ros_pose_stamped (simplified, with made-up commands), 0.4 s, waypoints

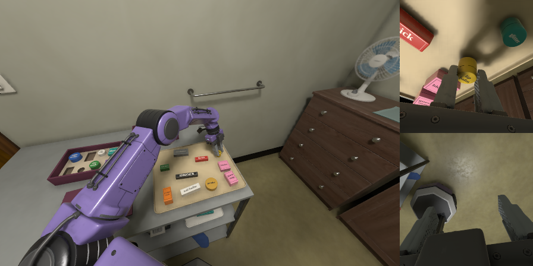R 487 -470 303, 0 0 -100, 0 -100 0, 94. L 624 136 43, -13 -36 -93, 94 -34 0, 28. Base. Camera 129 34 596, 70 31 -65, 40 -92 0
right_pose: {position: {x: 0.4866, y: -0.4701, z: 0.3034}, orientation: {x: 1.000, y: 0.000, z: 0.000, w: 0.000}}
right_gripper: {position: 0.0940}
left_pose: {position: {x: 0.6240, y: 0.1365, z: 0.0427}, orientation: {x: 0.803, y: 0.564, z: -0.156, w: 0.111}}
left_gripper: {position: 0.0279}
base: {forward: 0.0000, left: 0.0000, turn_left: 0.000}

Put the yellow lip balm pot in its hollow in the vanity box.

right_pose: {position: {x: 0.4855, y: -0.4710, z: 0.3038}, orientation: {x: 1.000, y: 0.000, z: 0.000, w: 0.000}}
left_pose: {position: {x: 0.6000, y: 0.1741, z: 0.1018}, orientation: {x: 0.804, y: 0.564, z: -0.156, w: 0.111}}
left_gripper: {position: 0.0228}
base: {forward: 0.0000, left: 0.0000, turn_left: -0.001}
